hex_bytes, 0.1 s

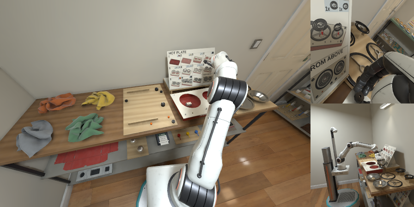R 519 530 734, 0 100 0, 90 0 44, 11, tips 6 51 174, 35 81 177, 10 86 178, -15 61 79, -31 59 72. Base. Head -5 45. Camera 622, 0 71 70, 100 0 0

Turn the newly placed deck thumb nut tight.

800800800800800800E517FC7F380180380D803802815801800800800800800800800800800800800
